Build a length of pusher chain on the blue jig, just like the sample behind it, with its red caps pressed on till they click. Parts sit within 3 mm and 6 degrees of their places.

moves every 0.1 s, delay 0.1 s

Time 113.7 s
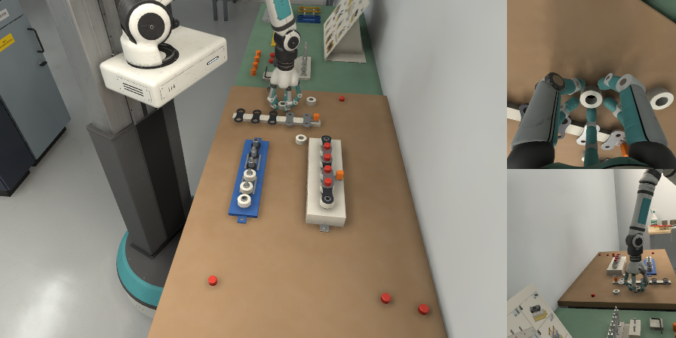C543 R524688538500600500578500438040t500472646i527491647m516522647r483523647l473491647e487532518

Rt500504500i495502500m497496500r503496500l505501500
Rt500504500i496501500m497496500r503496500l504502500
Rt500504500i496501500m497496500r503496500l505502500
Rt500500499i499500499m499499499r501499499l501501499
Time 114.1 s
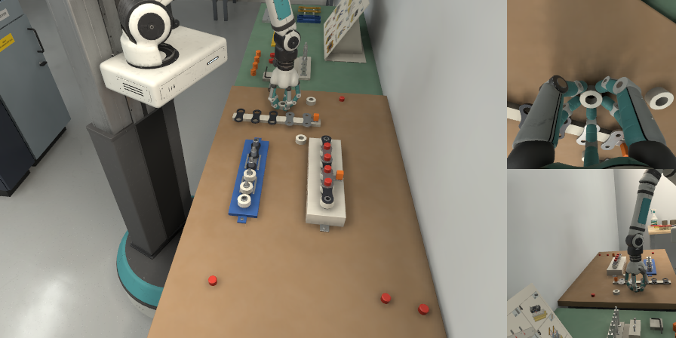C543 R524687538500600500578500438032t500475647i523493647m514519647r486520647l477492647e487532518

Rt500505498i491503496m495493496r505493496l508503496
Rt500511495i484505492m491487492r510487492l515505492
Rt500514493i480506489m488484489r512483489l519506489
hold
Rm489485490
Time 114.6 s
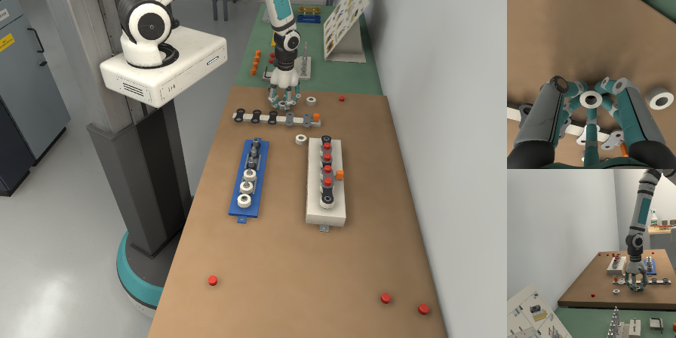C543 R524688538500600500578500438030t500477646i521493646m513518646r487519646l478492646e487532518

hold
hold
R499488498
R497477494
R493477482
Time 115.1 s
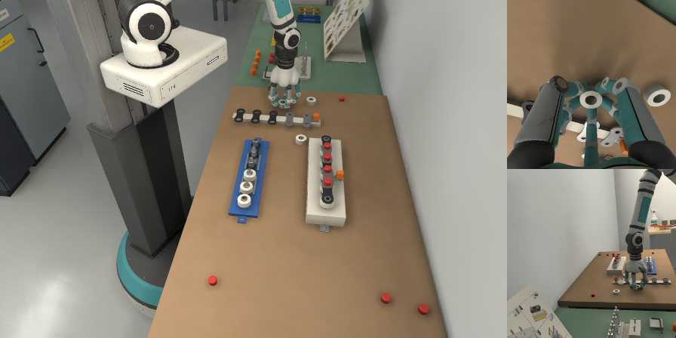C543 R524683536500600500578500438029t500477646i521493646m513518646r487519646l478492646e484528516

R488484469
R485489459
R482491453
R481492450
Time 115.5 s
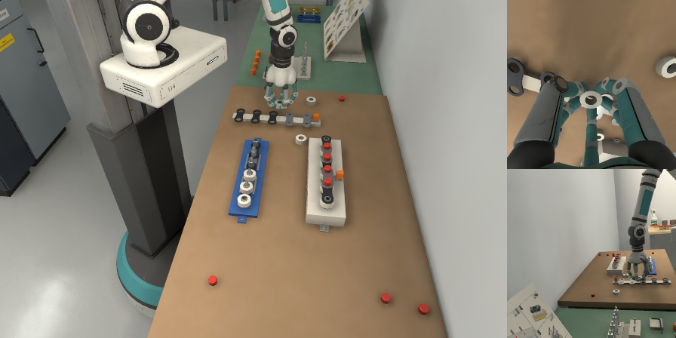C543 R519678523500600500578500438029t500477646i521493646m513518646r487519646l478492646e481523509

R481492450
R481491450
R480491450
R481492450499501500500
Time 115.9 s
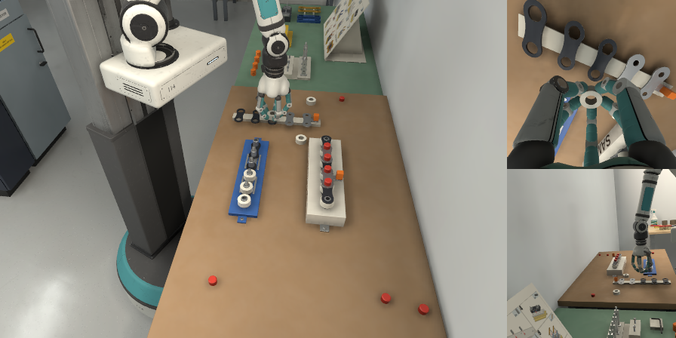C543 R511674498500600501578500438029t500477646i521494646m513518646r487519646l478492646e476516493

R481492450
R481492450
R481492449i481504490r510484490l518507491
R481493449
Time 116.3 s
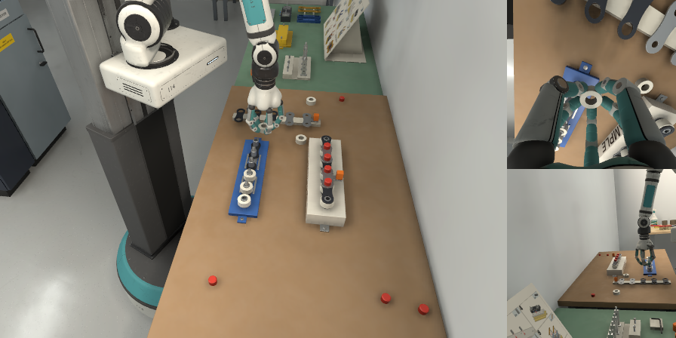C543 R504671479500600501578500437029t500477646i521493646m513518646r487519646l478492646e471513484

R481496450
R482498454
R484499460
R489504471
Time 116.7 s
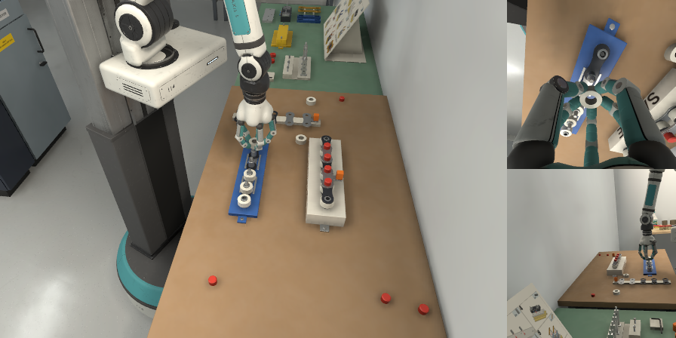C543 R497670458500600501578500437029t500477646i521493646m513518646r487519646l478492646e466511472

R494508483
R498507492
R499502498
hold
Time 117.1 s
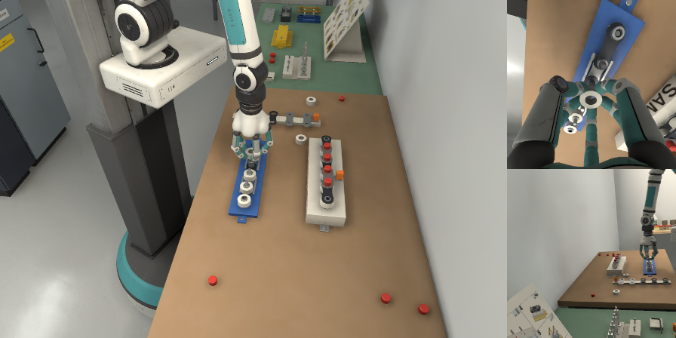C543 R495673452500600500578500437029t500477646i521493646m513518646r487519646l478492646e466513466

hold
hold
R499501500
R499503500
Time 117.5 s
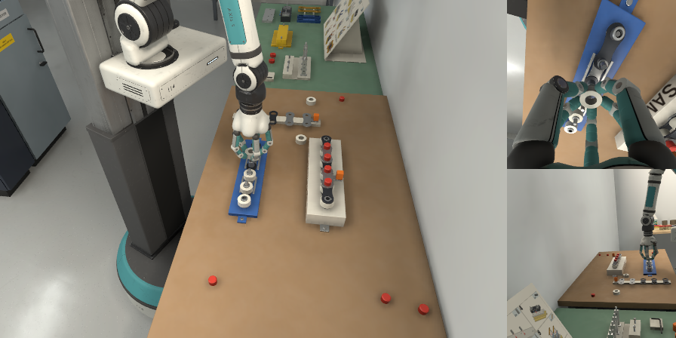C543 R495672452500600500578500437029t500477646i521493646m513518646r487519646l478492646e467513466

R499504500
R499505500m490485491r509483490l518507490
R498505500
R498505500
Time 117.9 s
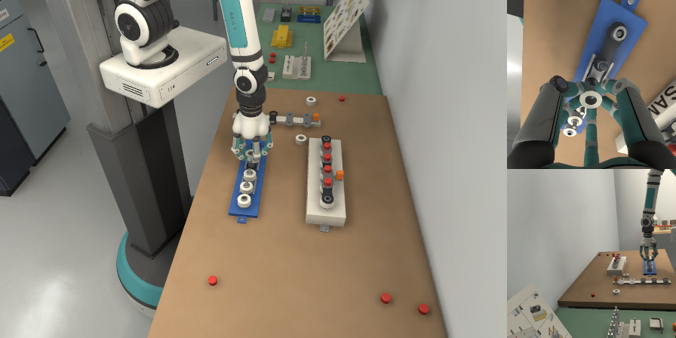C543 R495675452500600500578500437029t500477646i521493646m513518646r486518646l478492646e469515465

R499505500
R499505500
R499505499
R499504499
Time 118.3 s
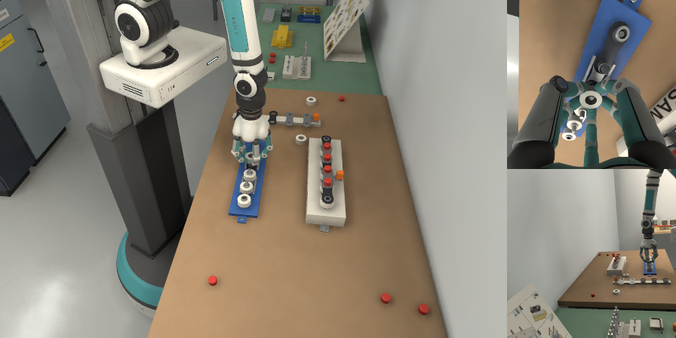C543 R495678452500600500578500437029t500477646i521493646m513518646r486518646l478492646e471517464

R499504500
R499505500
R498505500
R498505500
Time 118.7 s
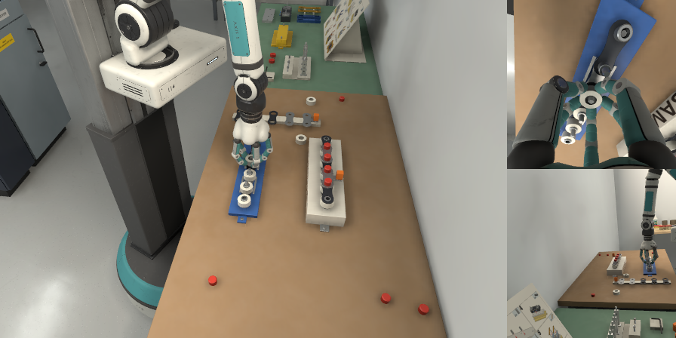C543 R495680452500600500578500437029t500477646i521493646m513518646r486518646l478492646e473518463

R499505500
R499505500
R498503500
R498501500
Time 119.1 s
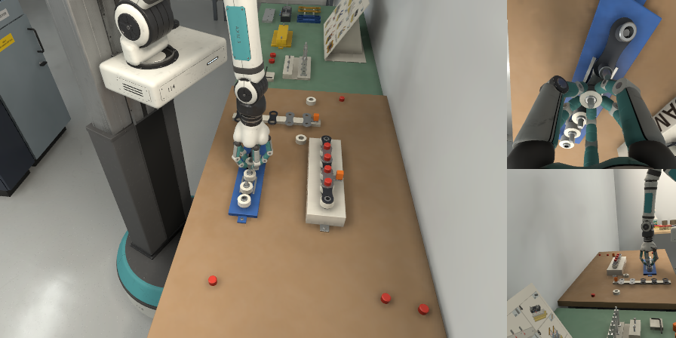C543 R495682452500600500578500437029t500477646i521493646m513518646r486518646l478492646e475520462

hold
R498500500500499500500
hold
Ri482503491m491486491r509484491
R498499500t500506497i491501496m495493496r504492496l509503496
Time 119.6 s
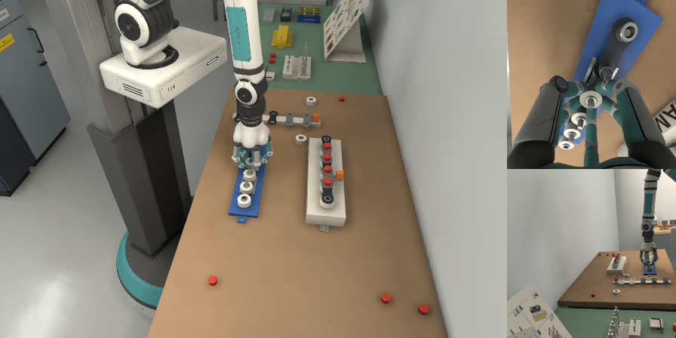C543 R495682452500600500578500438029t500477646i521494646m513518646r486518646l478492646e476520462

Rt500499500i499500500m500499500r500499500l500500501
Ri501500500m500501500r500501500l499500500
hold
Rt500500499i501499499m500500499r499500499l500500499
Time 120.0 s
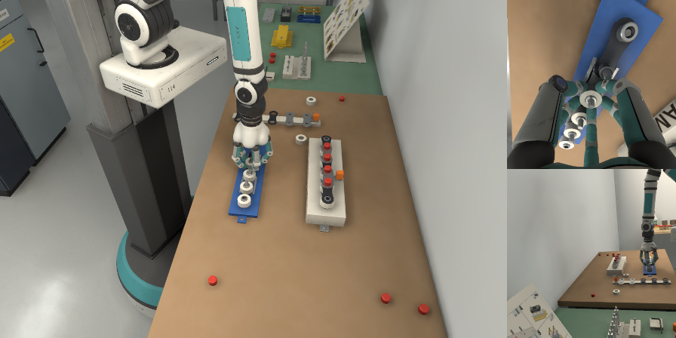C543 R495682452500600500578500438033t500475646i523494647m514519647r486520647l476492647e476520462

Rt500499499m501501499r499501499l499500499
Rt500497500i503498500m502502500r498502500l497499500
Ri503497500m502502500r497502500l497499500
Rt500499500i503497500m501501500
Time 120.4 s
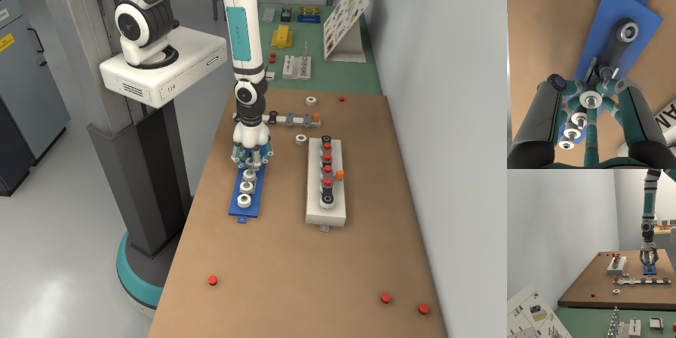C543 R495682452500600500578500438035t500474646i524494646m514520646r485521646l475491646e476520462

Ri503497501l499500500
R499491500
R499478500i503496501r497502501
R500472503t500497501i506495501m503503500r497503501l498499500
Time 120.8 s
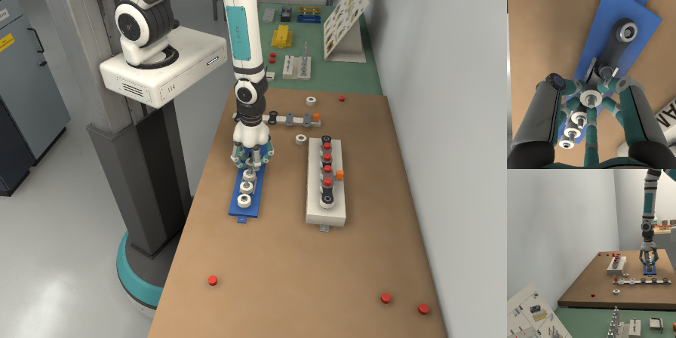C543 R495680452499600500578500438038t500473646i526492646m515521646r483522646l473491646e472517464

R503474506t500496501i504498500m503504500r498503500l497499500
R510482517501499500500i502500500r499502500
R519491530501498500500m501502501
R525498539500497500500
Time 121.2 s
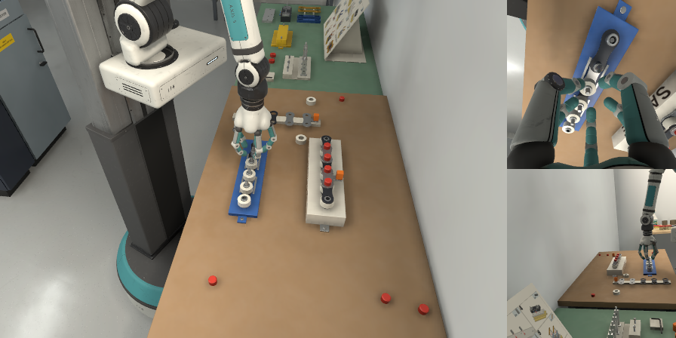C543 R497671456500600500579500438046t500469646i530489646m518524646r481525646l471490646e466512469

R527500543500497500500
R528500545501497499500
R527502545501497499500
R527503545501497500500
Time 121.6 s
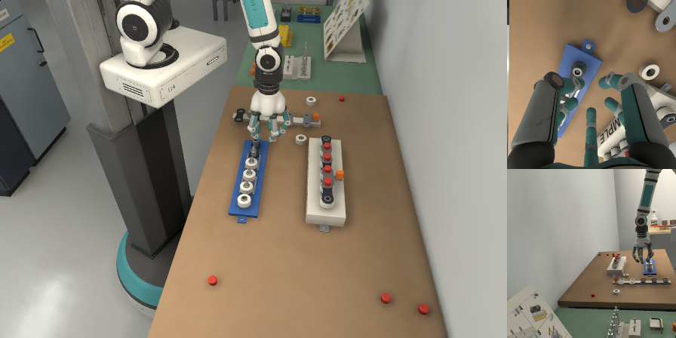C543 R510670477500600500582500442047t500469647i530490646m518525647r481525646l470490646e473514483

R528503545501497500500
R528503545501497499500
R528503545501497499500
R528503545501497500500
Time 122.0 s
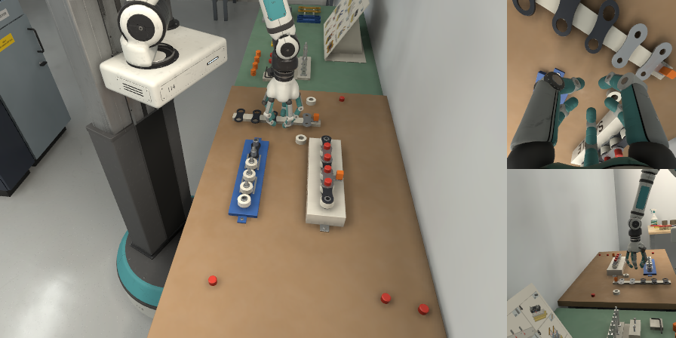C543 R521672494500600500584500445047t500469647i530490646m518525647r481525646l470490646e477517491

R528503544501497500500
R527503544501497499500
R527503545501497499500
R527503545501497499500
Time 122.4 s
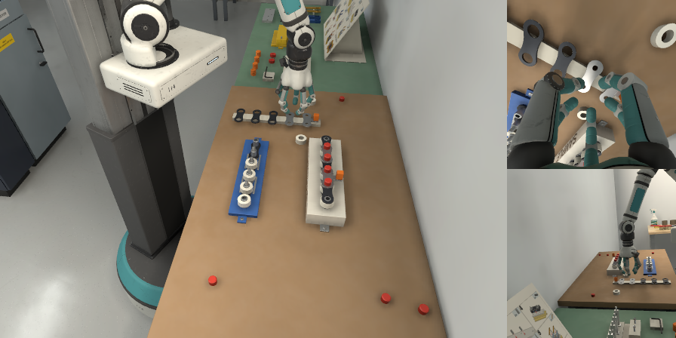C543 R534674517500600500586500450047t500469647i530490646m518525647r481525646l470490646e484524504

R528503544500497500500
R526503542500497500500
R524502539501498499500
R519501532501498499500
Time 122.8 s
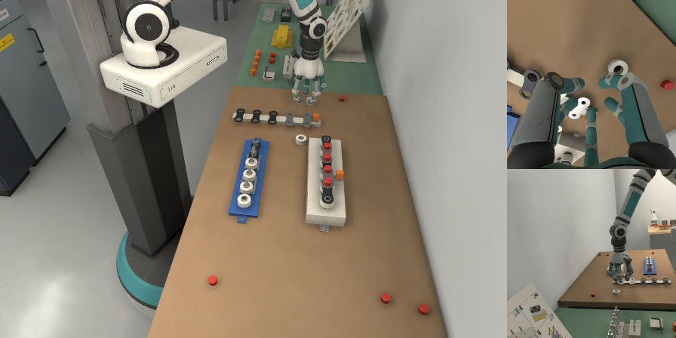C543 R546676536499600499589500454047t500469647i530490646m518525647r481525646l470490646e489532514

R513500522
R507500513
hold
hold
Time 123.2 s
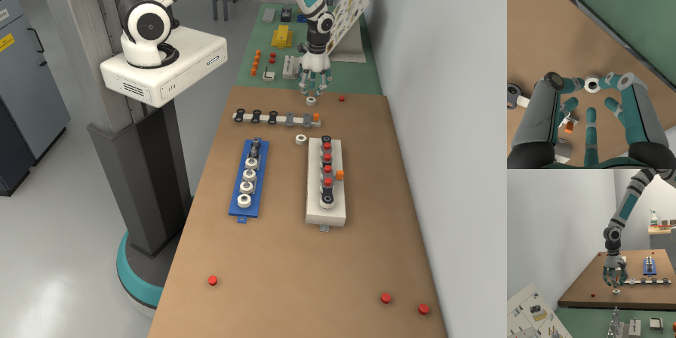C543 R552676545500600500589500455047t500469647i530490646m518525647r481525646l470490646e491536517

R499500499
R499507499
R499514499500499500500
R499519499
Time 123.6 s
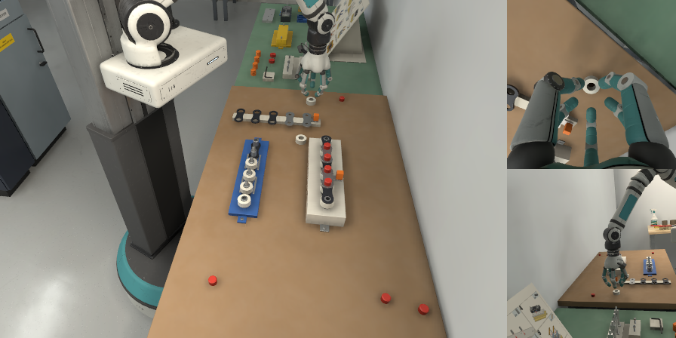C543 R552677545500600500589500455047t500469647i530490646m518525647r481525646l470490646e491537517

R499520499
R499517499
R500511499
R499505499
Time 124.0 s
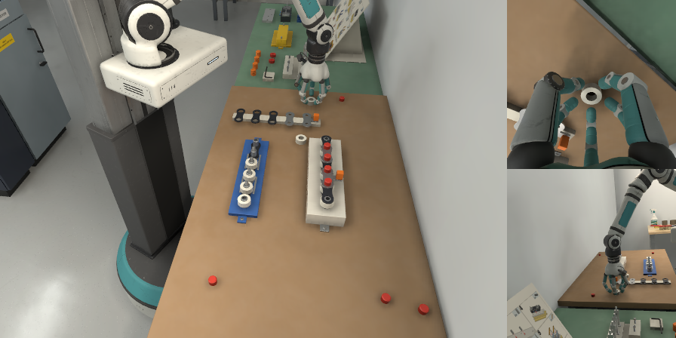C543 R552687544500600500590500456047t500469647i530490646m518525647r481525646l470490646e495543519

hold
hold
Rt500502500i499501500m499498500r501499500l501501500
Rt500505500i496502500m497495500r503497500l504502500
hold
